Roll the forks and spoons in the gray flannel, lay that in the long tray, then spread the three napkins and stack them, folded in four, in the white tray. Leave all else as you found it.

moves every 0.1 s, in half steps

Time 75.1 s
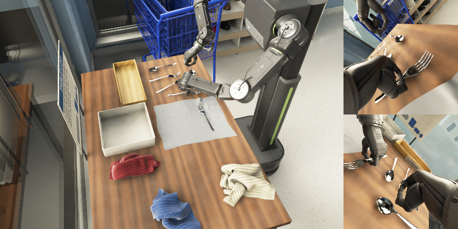C546 R520752586500600500405500468000t514533590i516542591m506537554r492536548l481535543e540677663 L514771547500600500514500401000t515470590i516455591m506463558r492467552l483467547e573709483

hold
Lm500500498r500499498l500500498
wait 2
L502498501
L502494501m500499499r500499499l500499500
L502488501
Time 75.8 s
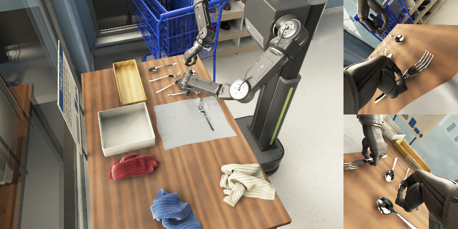C546 R520752586500600500405500468000t514533590i516542591m506537554r492536548l481535543e540677663 L514770547500600500514500401000t515470590i516455591m506463555r492466549l482466544e573709483

L503484499
L503480499e495490490
L503478499e495488490
L503478499
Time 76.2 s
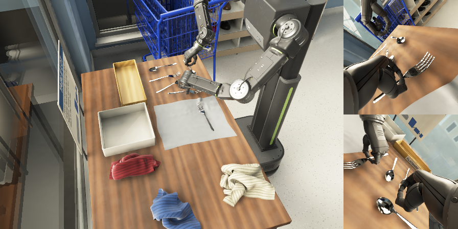C546 R520752586500600500405500468000t514533590i516542591m506537554r492536548l481535543e540677663 L514768547500600500514500401000t515469590i516455591m506462554r492465549l482466544e573708481

L503478499
L503478499
L503478499
L503482499
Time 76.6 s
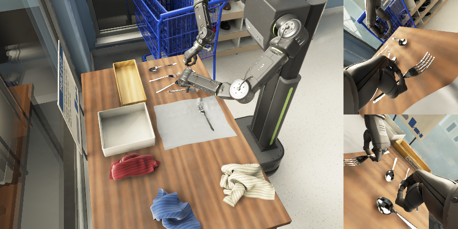C546 R520752586500600500405500468000t514533590i516542591m506537554r492536548l481535543e540677663 L514764547500600500514500401000t515469590i516455591m506462554r492465549l482466544e572706480

L502486501
hold
hold
L503498499
hold
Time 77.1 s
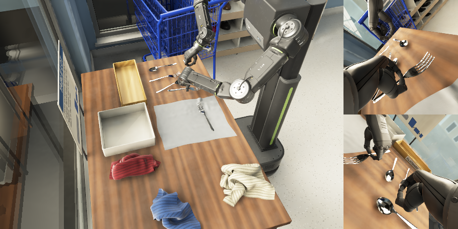C546 R520752586500600500405500468000t514533590i516542591m506537554r492536548l481535543e540677663 L514763547500600500514500401000t515469590i516455591m506462554r492465549l482466544e572706480

hold
L503496497
L503494497t501496498
L504488493
L505486491500498500500
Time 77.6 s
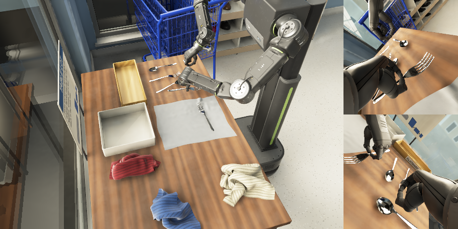C546 R520752586500600500405500468000t514533590i516542591m506537554r492536548l481535543e540677663 L514762547500600500514500401000t515469590i516455591m506462554r492465549l482466544e572706479

L507482485500494500500
L511484480502488501500
L515486473502478501500
L516492470500470500500
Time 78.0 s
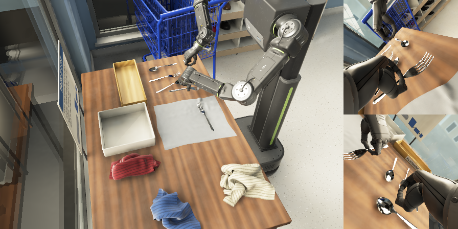C546 R520752586500600500405500468000t514533590i516542591m506537554r492536548l481535543e540677663 L515759544500600500519500402000t515469590i516455591m506462554r492465549l482466544e574705475

L518496466500464500500
L520498466500460500500
L520498465500458500500
L520498465500458500500
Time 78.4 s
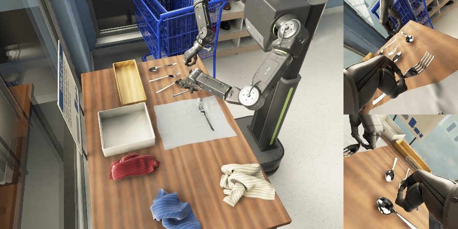C546 R520752586500600500405500468000t514533590i516542591m506537554r492536548l481535543e540677663 L518759539500600500541500409000t515469590i516455591m506462554r492465549l482466544e581706469

L520500465500458500500
L520500465500460500500
L520500465500460500500
L520498465500460500500
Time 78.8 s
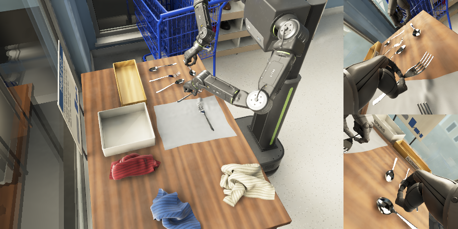C546 R520752586500600500405500468000t514533590i516542591m506537554r492536548l481535543e540677663 L521759533500600500561500421000t515469590i516456591m506462554r492465549l482466544e589708464

L520498465500458500500
L520500465500458500500
L520500465500458500500
L520500465500458500500
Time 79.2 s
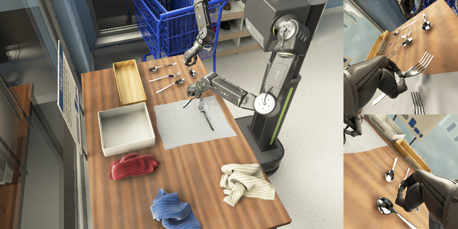C546 R520752586500600500405500468000t514533590i516542591m506537554r492536548l481535543e540677663 L524759527500600500578500438000t515469590i516456591m506462554r492465549l482466544e596709461

L520500465500458500500
L520498465499458502500
L520498466499458502500
L520498466500460500500
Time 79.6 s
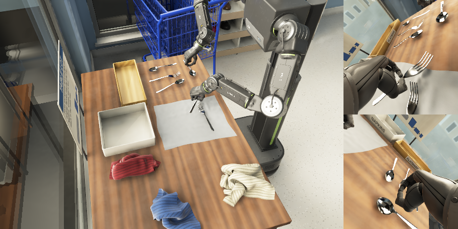C546 R520752586500600500405500468000t514533590i516542591m506537554r492536548l481535543e540677663 L527759521500600500591500459000t515469590i516456591m506462554r492465549l482466544e604712460

L518500464500460500500e530508497
L520500465498458499500e530506499
L520500465498458499500e529508501
L520500466500458500500e528510505
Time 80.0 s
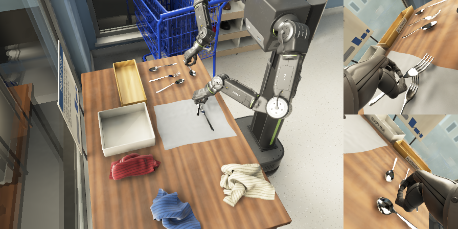C546 R520752586500600500405500468000t514533590i516542591m506537554r492536548l481535543e540677663 L530759515500600500598500481000t515469590i516456591m506462554r492465549l482466544e609713460

L520500466500458500500i500503499
L520500466500458500500
L520498465498458499500
L520498466498460499500
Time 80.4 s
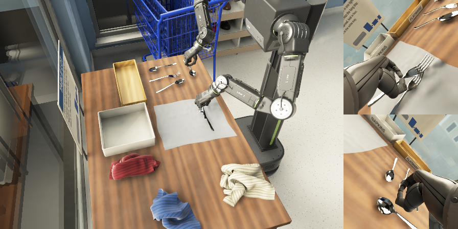C546 R520752586500600500405500468000t514533590i516542591m506537554r492536548l481535543e540677663 L532759509500600501600500506000t515469590i516456592m506462554r492465549l482466544e614715461

L518500466498462499500
L518502470500464500500t501495497
L515506475499470502500
L512510483499478502500
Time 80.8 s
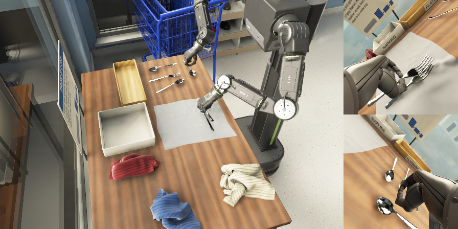C546 R520752586500600500405500468000t514533590i516542591m506537554r492536548l481535543e540677663 L535759504500600501596500526000t515469590i516456592m506462554r492465549l482466544e618716462

L508516490498486499500
L504520495
L503522499
L503522499
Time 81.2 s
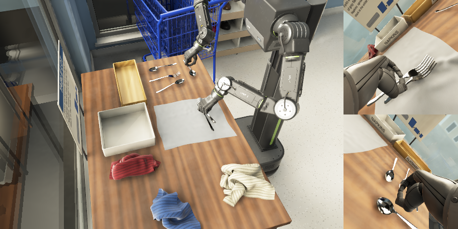C546 R520752586500600500405500468000t514533590i516542591m506537554r492536548l481535543e540677663 L536763502500600500595500532000t515469590i516455592m506462554r492465549l482466544e619717464

L503522499
L502520501
L502520501
L502518501
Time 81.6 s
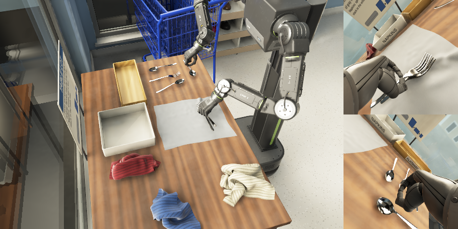C546 R520752586500600500405500468000t514533590i516542591m506537554r492536548l481535543e540677663 L536766502500600500595500532000t515469590i516455592m506462554r492465549l482466544e619718464

L502514501
L502508501
L502504501
hold
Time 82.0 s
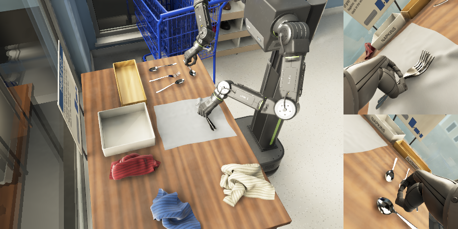C546 R520752586500600500405500468000t514533590i516542591m506537554r492536548l481535543e540677663 L536768502500600500595500532000t516469590i516455592m506462554r492465549l482466544e619718465

hold
hold
L500500500499506502500
L500500500499512502500
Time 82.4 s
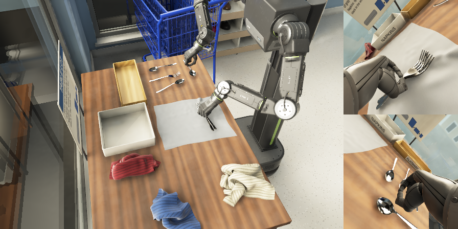C546 R520752586500600500405500468000t514533590i516542591m506537554r492536548l481535543e540677663 L536768502500600500595500532000t516469590i516455592m506462554r492465549l482466544e620718465

L502500501500518500500
L502500501500520500500
hold
hold
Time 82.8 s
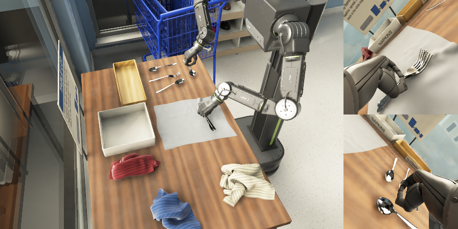C546 R520752586500600500405500468000t514533590i516542591m506537554r492536548l481535543e540677663 L536769502500600500598500522000t516469590i516455592m506462554r492465549l482466544e620717463

hold
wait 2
Lt499496498
Lt500499500i500501500
Lt500501500i500499500
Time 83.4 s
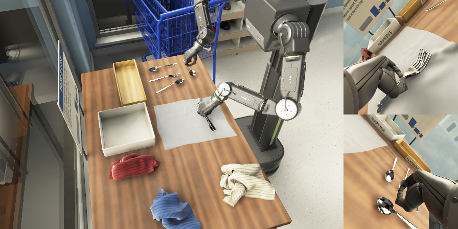C546 R520752586500600500405500468000t514533590i516542591m506537554r492536548l481535543e540677663 L536769502500600500598500521000t516469590i516455592m506462554r492465549l482466544e620716462

Lt500501500i500498500
Lt500502500i500497500
Lt500503500i500497500
Lt500506500i499493500m500500501r500500501l500500501
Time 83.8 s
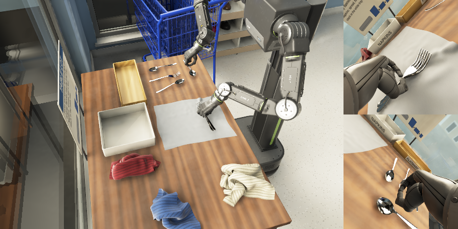C546 R520752586500600500405500468000t514533590i516542591m506537554r492536548l481535543e540677663 L536769502500600500598500521001t516471590i516453592m506462554r492465549l482466544e620716462

Lt499504500i499493500m500501504r500501504l500501503
Lt499502500i499495500m500500505l500501503
Lt499500500m500500505l500501503
Lt499500500m500500505r500500502l500501503
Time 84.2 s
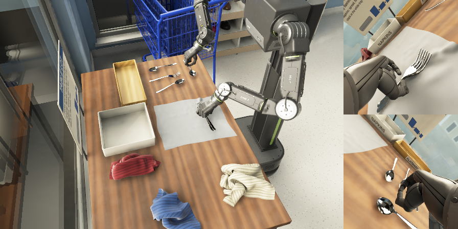C546 R520752586500600500405500468000t514533590i516542591m506537554r492536548l481535543e540677663 L536769502500600500598500521008t515475590i515446592m506463559r492466552l482467547e620716462

hold
Lr500500502
hold
hold
Rt501503499i501498498m500500501l500500501 L502494501r500500501
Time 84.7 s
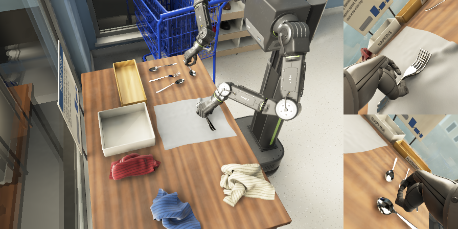C546 R520752586500600500405500468000t514533590i516542591m506537554r492536548l481535543e540677663 L536769502500600500598500521008t515475590i515446592m506463562r492466555l482468550e620716462

Rt501498499i500503499m500499502r500500502 L502490501
Rt500493501i498509500m500500507r500498505l501498504 L503482499
Rt500491502i499511501m500500508r500499504l501498506 L503476499e494488487
Rt500494501i499508501m500500505 L503470499e492486485
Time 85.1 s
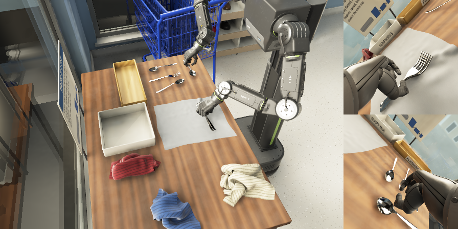C546 R520752586500600500405500468005t514527591i515552592m506536561r492534552l482533548e540677663 L536766502500600500598500521008t515475590i515446592m506463562r492466555l482468550e619716462

Rt500497500i499504500r500500502 L504466495e495486484
R503502505m500500501 L508466484
R501504509r500500502 L512468470
R504506514 L521472448
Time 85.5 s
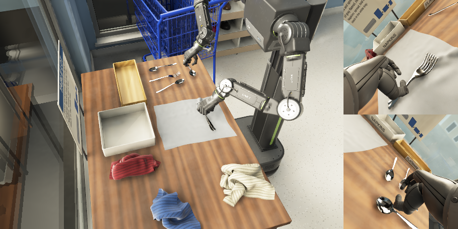C546 R520753587500600500405500468007t514525591i515554591m506536563r492534554l482533550e541677663 L537760499500600500598500521008t515475590i515446592m506463562r492466555l482468550e620713458

R503508518r500500501 L529478432
R504510520 L534480416500498500500
R503512524 L536484411
R502512526 L537484407
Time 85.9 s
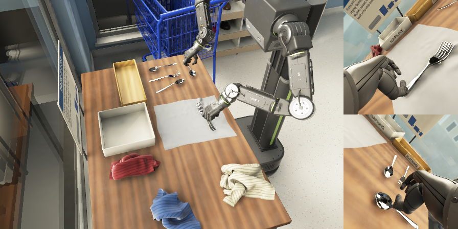C546 R520754590500600500405500468007t514525591i515554591m506536563r492534555l482533550e543677665 L542757486500600500598500522008t515475590i515446592m506463562r492466555l482468550e626703450

R502512526 L538484405500498500500
R502512526 L538484405500496500500
R503514524 L538484405
R503514524 L539484408
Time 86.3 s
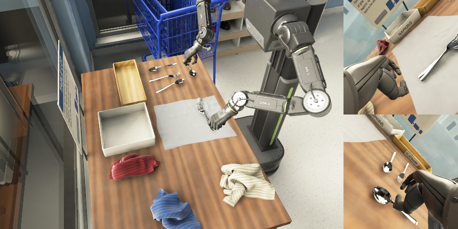C546 R521757594500600500405500468007t514525591i515554591m506536563r492534555l482533550e545676668 L548755470500600500597500524008t515475590i515446592m506463562r492466555l482468550e633688442

R503514524 L539484408500498500500
R501514523 L536484411
R501514523 L533486418500498500500
R502516520 L526488435
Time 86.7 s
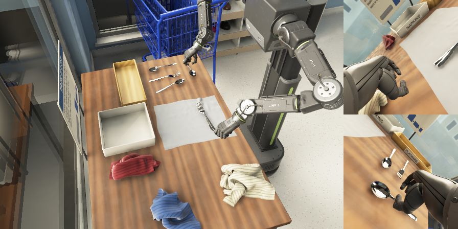C546 R520759598500600500405500468007t514525591i515554591m506536563r492534555l482533550e548676670 L553753455499600500597501524008t515475590i515446592m506463562r492466555l482468550e636671437

R501518515 L520492452
R501520509 L513494473
R501520504 L509496486
R502516501
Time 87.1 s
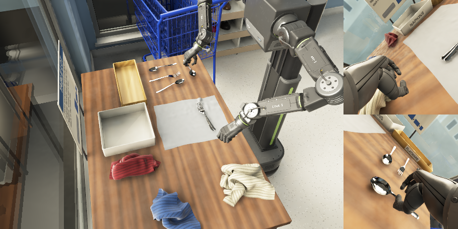C546 R520763599500600500405500468007t514525591i515554591m506536563r492534555l482533550e548677671 L555752450500600500597500525008t515475590i515446592m506463562r492466555l482468550e636664436

R502512501
L502500501
hold
hold
L501498503500498500500
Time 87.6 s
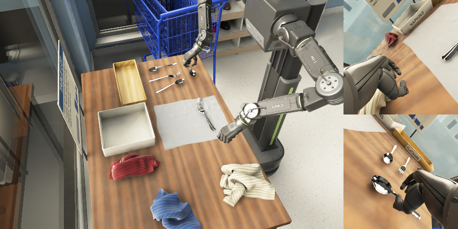C546 R520764599500600500405500468007t514525591i515554591m506536563r492534555l482533550e548678670 L555752450500600500597500525008t515475590i515446592m506463562r492466555l482468550e636664436

hold
hold
hold
R502500501
R502504501
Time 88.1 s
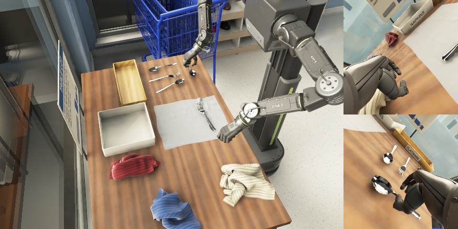C546 R521764599500600500405500468007t514525591i515554591m506536563r492534555l482533550e548678670 L555752450500600500597500525008t515475590i515446592m506463562r492466555l482468550e636664436

R502508501e492500493
R502512501
R502514501
R501514503
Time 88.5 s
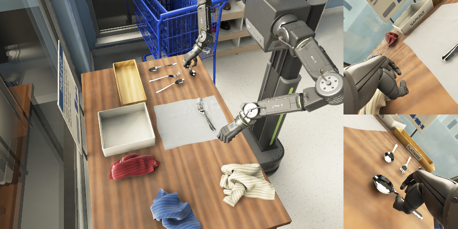C546 R521766599500600500405500468007t514525591i515554591m506536563r492534555l482533550e547679669 L555752450500600500597500525008t515475590i515446592m506463562r492466555l482468550e636664436

R501516503
R501514503
R502512501
R502508501
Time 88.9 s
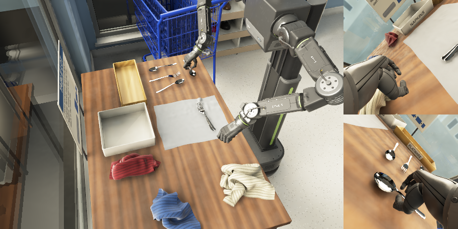C546 R521768599500600500405500468007t514525591i515554591m506536563r492534555l482533550e547680668 L555752450500600500597500525008t515475590i515446592m506463562r492466555l482468550e636664436

hold
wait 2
Rt500502500i500498500
Rt500505500i500495500
Rt500504500
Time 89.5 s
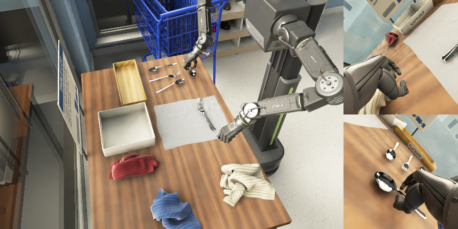C546 R521769599500600500405500468005t514527591i515552592m506536563r492534555l482533550e547680668 L555752450500600500597500525008t515475590i515446592m506463562r492466555l482468550e636664436

Ri500495500
Rt500502500i501495500
Rt500502500i501495500
Rt500503500i501495500
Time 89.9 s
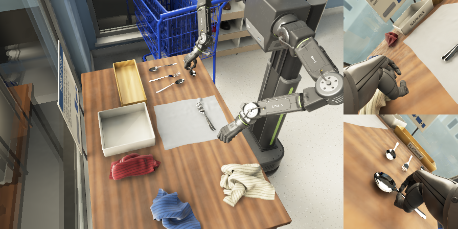C546 R521769599500600500405500468000t514530591i516546592m506536563r492534555l482533550e547680668 L555752450500600500597500525008t515475590i515446592m506463562r492466555l482468550e636664436

Rt500500499i500499499
Rt500503498i500498498m500500498r500500499l500500499
Rt501504497i501497497m500500497r500500497l501500498
Ri501496498
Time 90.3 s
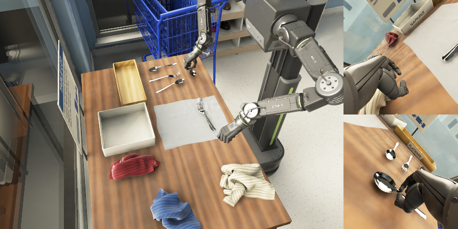C546 R521769599500600500405500468000t514531590i516545591m506536561r492534554l482533549e547680668 L555752450500600500597500525008t515475590i515446592m506463562r492466555l482468550e636664436

Rm500500497l501500498
Rm500500497r500500498l500500498
Rt500503499i500497499r500500498l500500498
Rm500500497r500500498l500500498
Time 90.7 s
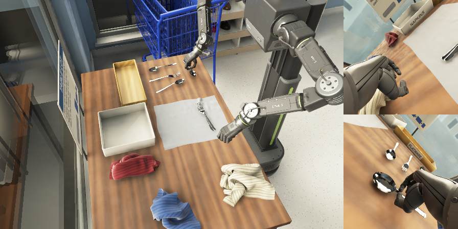C546 R521769599500600500405500468000t515531590i516544591m506536557r492534551l482533547e547680668 L555752450500600500597500525008t515475590i515446592m506463562r492466555l482468550e636664436

hold
Rm500500498r500501498l500501498
hold
hold
R501498503
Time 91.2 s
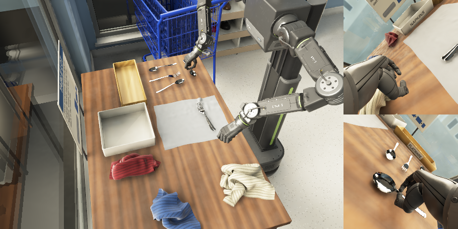C546 R521769599500600500405500468000t515531590i516544591m506536555r492535549l482534544e547680668 L555752450500600500597500525008t515475590i515446592m506463562r492466555l482468550e636664436

R502496501
R500490500
R500484500t501504498m500501499r499501499l500501499
R502480501
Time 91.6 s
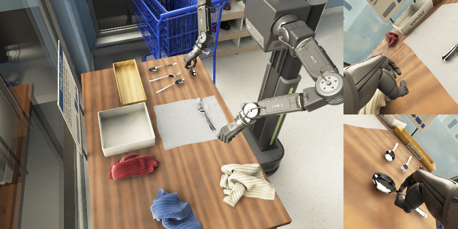C546 R520767599500600500405500468000t515531590i516544591m506537554r491535548l482534544e547680668 L555752450500600500597500525008t515475590i515446592m506463562r492466555l482468550e636664436

R502478501
R502478501
R501478503
R501478503
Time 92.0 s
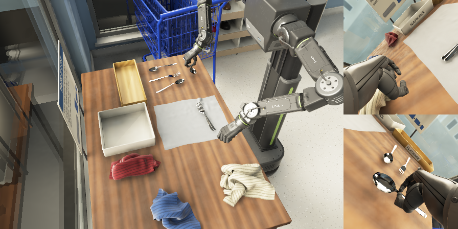C546 R521764599500600500405500468000t515531590i516544591m506537554r491536548l482535543e548678670 L555752450500600500597500525008t515475590i515446592m506463562r492466555l482468550e636664436

R502480501
R502484501
R502488501
hold
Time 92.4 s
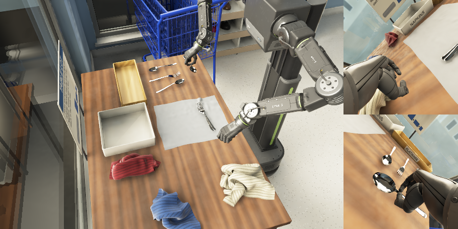C546 R521761599500600500405500468000t515531590i516544591m506537554r491536548l482535543e548677671 L555752450500600500597500525008t515475590i515446592m506463562r492466555l482468550e636664436

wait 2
R500498500
R499496496
R499494491
R499490485
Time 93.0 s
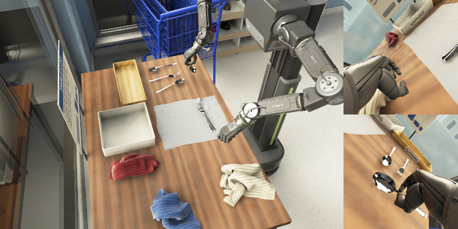C546 R520761598500600500405500468000t515531590i516544591m506537554r491536548l482535543e548677670 L555752450500600500597500525008t515475590i515446592m506463562r492466555l482468550e636664436

R499488478
R497486472
R496486461
R493488451500498500500e464504463
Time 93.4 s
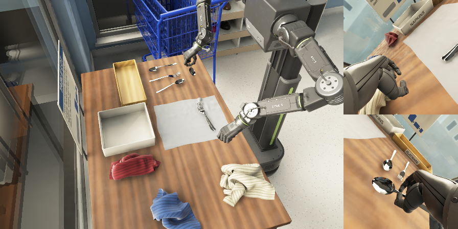C546 R520759594500600500405500468000t515531590i516544591m506537554r491536548l482535543e545677668 L555752450500600500597500525008t515475590i515446592m506463562r492466555l482468550e636664436

R492490441500496500500
R490492434500494500500
R491492425500492500500
R491494419500492500500
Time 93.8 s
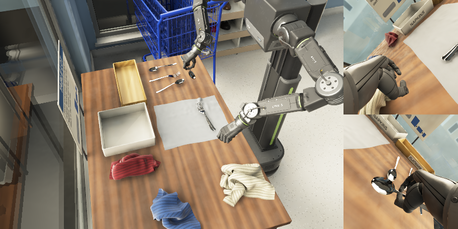C546 R518757583500600500406500466000t515531590i516544591m506537554r491536548l482535543e538679660 L555752450500600500597500525008t515475590i515446592m506463562r492466555l482468550e636664436

R492496415499492502500
R491496413499490502500e459514425
R490496415500490500500e462510424
R490496415500490500500e464508423
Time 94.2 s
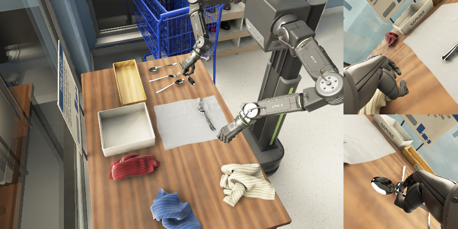C546 R516757569500600500408500461000t515531590i516544591m506537554r491536548l482535543e532682647 L555752450500600500597500525008t515475590i515446592m506463562r492466555l482468550e636664436

R490496415500492500500e471510423
R491496413497492501500e475510424
R492494415497492501500
R497496415497492501500
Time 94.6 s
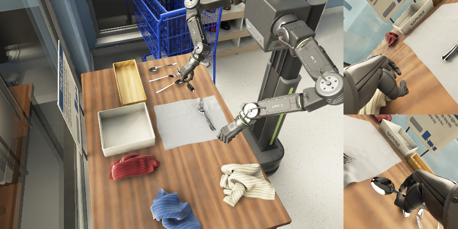C546 R514757554500600500410500456000t515531590i516544591m506537554r491536548l482535543e527684635 L555752450500600500597500525008t515475590i515446592m506463562r492466555l482468550e636664436

R502496417
R508498418
R516500419500500500500e495514418
R522502421500502500500e499514415
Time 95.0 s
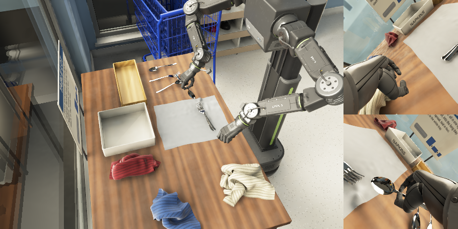C546 R514757542500600500411500454000t515531590i516544591m506537554r491536548l482535543e525686622 L555752450500600500597500525008t515475590i515446592m506463562r492466555l482468550e636664436

R530502422500504500500e503516415
R535502421499506502500e509520415
R538502422499508502500e516522415
R540502423497508501500e520522414
